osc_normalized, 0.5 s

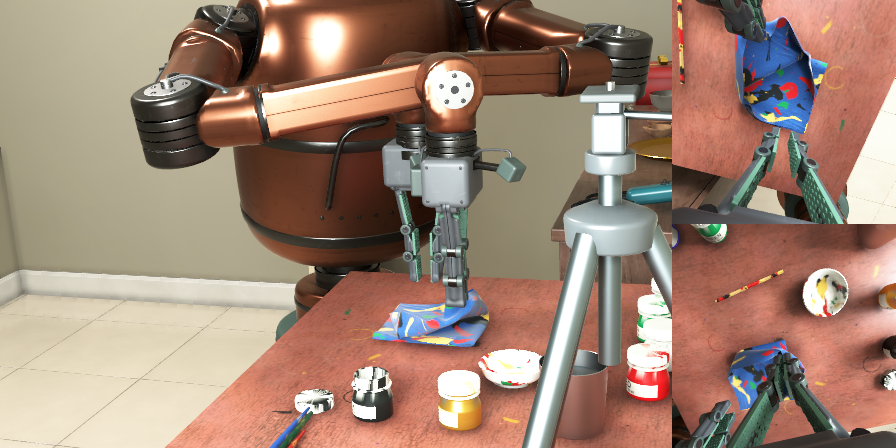R 629 -139 75, -1 0 -100, 72 -70 -1, 2. L 481 -99 63, 0 1 -100, -70 -72 -1, 18. Camera 1716 -796 511, -88 40 -26, 43 90 -7

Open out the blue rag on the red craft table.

[0.000, 0.000, 0.000, 0.000, 0.000, 0.000, 1.00, -0.006, -0.028, -0.020, 0.000, 0.000, 0.000, 0.75]
